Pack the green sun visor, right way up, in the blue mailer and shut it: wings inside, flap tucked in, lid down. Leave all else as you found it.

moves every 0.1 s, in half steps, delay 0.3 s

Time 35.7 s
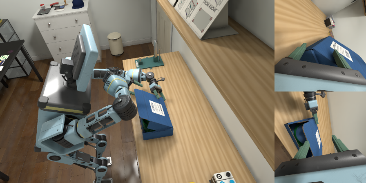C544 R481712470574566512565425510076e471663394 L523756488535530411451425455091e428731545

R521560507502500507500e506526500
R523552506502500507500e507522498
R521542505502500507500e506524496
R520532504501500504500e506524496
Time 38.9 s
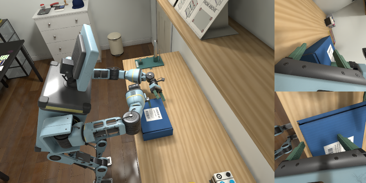C544 R485761470517599503597483516110e475693393 L522757488534530411451425456091e427731545

R496514501
hold
hold
hold
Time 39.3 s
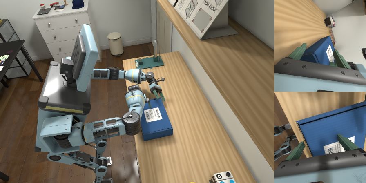C544 R485762470518598503597482515110e474694393 L522756488534530411451425456091e428730545

hold
L504502501
hold
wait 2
R492480499 L514476509
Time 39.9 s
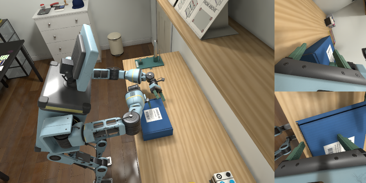C544 R485762470519598503597481515110e474694393 L522757488534530411451425456091e428730544

R489448494 L523450518500500500520
R495420477e508450471 L509432535
R494414454 L487432551
R498422430 L466434563
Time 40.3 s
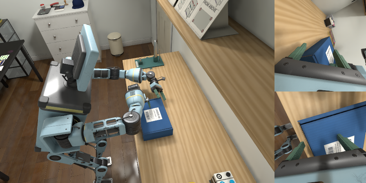C544 R484757470517599503597483516110e475691392 L525751490534530411451425456099e430728545

R501438414499500502500 L454442569
R504446406 L449446570
R506450407 L450448568
R506456420 L458456558
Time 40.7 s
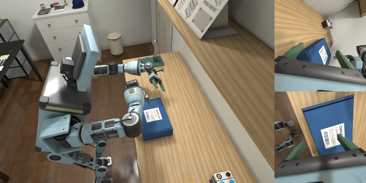C544 R484739454516599503597484516110e477681377 L518736505534530411451425455110e423722556

R502466437 L468468544e471476530
R501482465 L484482524
R501496490
hold
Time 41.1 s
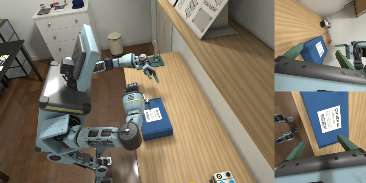C544 R485730438515599503598484516110e475676360 L509727516535530411451425455110e414717565

hold
R500500500
hold
hold
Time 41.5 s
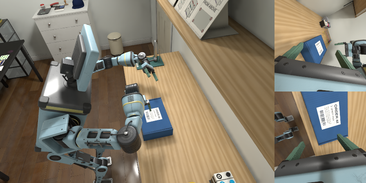C544 R485730438515599503598485516110e474676359 L509727516534530411451425456110e414716566

hold
hold
hold
hold
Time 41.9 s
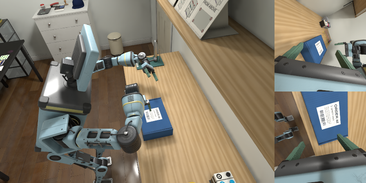C544 R485730437515599503598485516110e474676359 L509727516534530411451425456110e414716566

hold
hold
hold
hold
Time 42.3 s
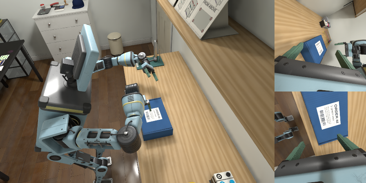C544 R485730437515599503598485516110e474676359 L509727516534530411451425456110e414716566

done
